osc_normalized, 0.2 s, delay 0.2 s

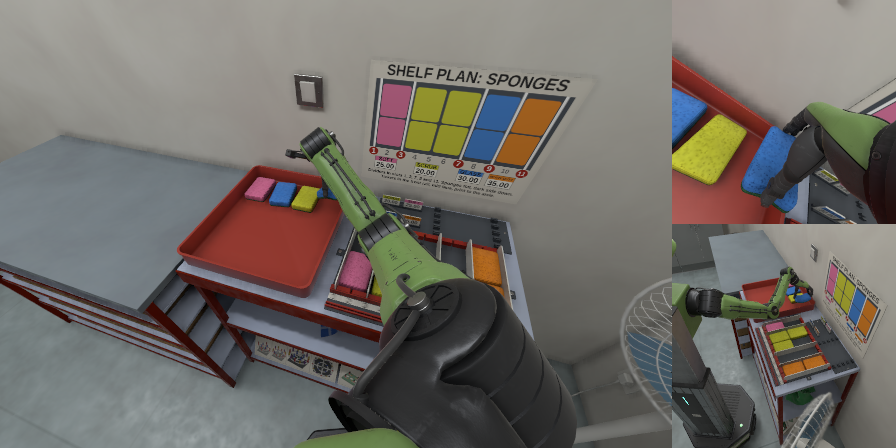R 566 -568 106, -2 -6 -100, 38 -92 5, 95, tips 15 -10 124, 20 97 127, 4 102 125, -13 98 121. Base. Head -49 46. Camera 104 -61 617, 46 -52 -72, -75 -66 0

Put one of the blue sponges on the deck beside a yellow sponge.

[-0.019, -0.001, 0.011, 0.003, -0.008, 0.002, -0.92, 0.000, 0.000, 0.000, 0.000, 0.000, 0.000, 0.000, 0.000, 0.000, 0.000, 0.000, 0.000, -0.211, 0.003, -0.053, 0.000, 0.000]
